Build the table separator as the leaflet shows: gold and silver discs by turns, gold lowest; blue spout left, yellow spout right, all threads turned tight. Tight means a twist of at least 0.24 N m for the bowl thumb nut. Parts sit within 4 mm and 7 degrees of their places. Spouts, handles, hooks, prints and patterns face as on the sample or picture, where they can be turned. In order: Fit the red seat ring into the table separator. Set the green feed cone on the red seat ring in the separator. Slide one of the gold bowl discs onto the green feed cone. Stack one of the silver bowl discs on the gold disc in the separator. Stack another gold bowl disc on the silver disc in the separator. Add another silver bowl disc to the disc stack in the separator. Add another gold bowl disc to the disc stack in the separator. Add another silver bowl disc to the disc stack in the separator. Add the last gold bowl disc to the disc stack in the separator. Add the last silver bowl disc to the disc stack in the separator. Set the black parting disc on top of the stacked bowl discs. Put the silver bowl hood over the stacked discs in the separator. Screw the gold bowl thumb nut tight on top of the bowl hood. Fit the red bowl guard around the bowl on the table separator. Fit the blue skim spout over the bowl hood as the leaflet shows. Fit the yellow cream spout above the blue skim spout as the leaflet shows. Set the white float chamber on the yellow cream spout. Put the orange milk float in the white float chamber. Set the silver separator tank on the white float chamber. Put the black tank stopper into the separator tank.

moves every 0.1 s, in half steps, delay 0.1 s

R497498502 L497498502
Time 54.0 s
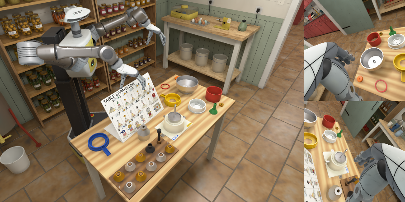C539 R471654474500600500600500501104t509490633i525612635m507613635r489613631e357598462 L507645597500600500400500500104t509510633i525388635m506387635r489387631e463615684

R497494502 L497496502
R498486501e505492496 L497488502e500492497
R498476501e505482496 L498478501e502480499
R497468502e505470496 L497468502e502470499
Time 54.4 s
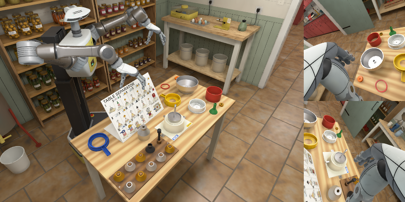C539 R471651474500600500600500501104t509490633i525612635m507613635r489613631e357595462 L507643597500600500400500500104t509510633i525388635m506387635r489387631e463612683

R497460502e505464496 L497460502e502464499
R497450502e505462496 L498452504e500458497
R498446504e505464496 L498448504e499456496
R498452504e505464496 L497452502e500460497
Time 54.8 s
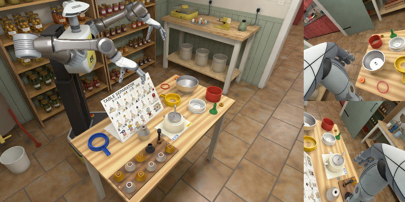C539 R471641474500600500600500501104t509490633i525612635m507613635r489613631e357587462 L507633597500600500400500499104t509510633i525388635m506387635r489387631e463603683

R497458502e506464495 L498456501e502462496
R498458501e505462496 L498458501e502462496
R498458501e505462496 L497458502e500460497
R497456502e505462496 L497456502e500460497
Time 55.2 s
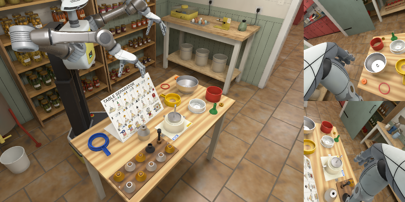C539 R471632474500600500600500501104t509490633i525612635m507613635r489613631e357578462 L507624597500600500400500499104t509510633i525388635m506387635r489387631e463594683

R495456504e505462496 L497458502e502462499
R497456502e505462496 L497458502e502462499
R497460502e506462495 L497458502e502462499
R497456502e505460496 L497454502e500458497
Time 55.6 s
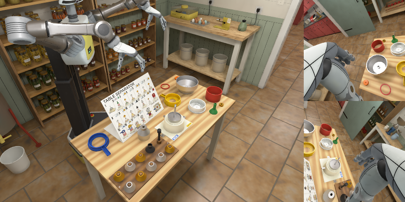C539 R471623474500600500600500501104t509490633i525612635m507613635r489613631e357569462 L507615597500600500400500500104t509510633i525388635m507387635r489387631e463585683

R497456502e506460498 L497456502e500460497
R497456502e508464497 L498458504e500462497
R498460504e506466495 L498460504e502464499
R500460503e506464495 L497460502e503462498
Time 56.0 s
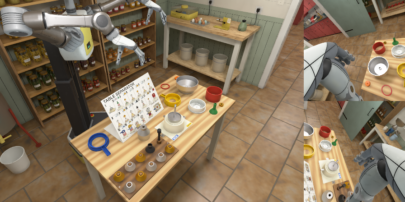C539 R471614474500600500600500501104t509490633i525612635m507613635r489613631e357560462 L507606597500600500400500500104t509510633i525388635m506387635r489387631e463576683

R498458501e505462496 L497458502e502462496
R497456502e505462496 L497458502e500462497
R495456504e505464496 L497460502e500462497
R497458502e505464496 L497460502e500462497
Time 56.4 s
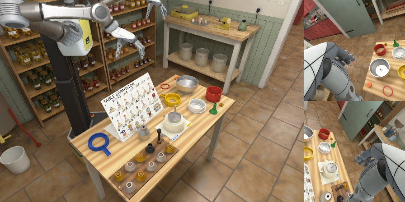C539 R471605474500600500600500501104t509490633i525612635m507613635r489613631e357551462 L507597597500600500400500500104t509510633i525388635m506387635r489387631e463567683

R497460502e506464495 L498458504e502464496
R497462502e506462495 L498462504e503464498
R497470502e508462497 L497472502e504468499
R497482502e506476498 L497482502e502480499
